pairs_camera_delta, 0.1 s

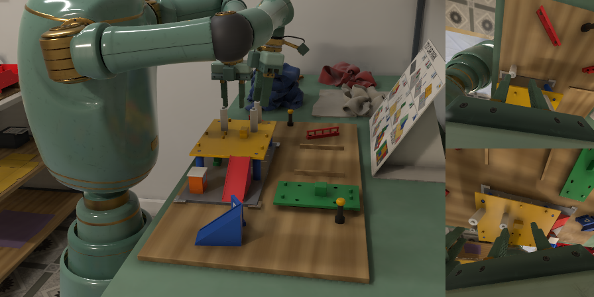R 95 -125 1214, -13 94 33, 24 35 -91, 46. L 31 -130 1399, 5 92 38, 97 5 -25, 37. Base. Camera 1338, -4 -92 -38

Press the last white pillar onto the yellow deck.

R: position x=+24 y=+22 z=-44 rotation rx=+0.1 ry=+5.9 rz=+0.2 | L: position x=-18 y=+15 z=+0 rotation rx=-0.1 ry=-0.1 rz=+0.3 | base forward=+0 left=+0 turn_left=+0.0
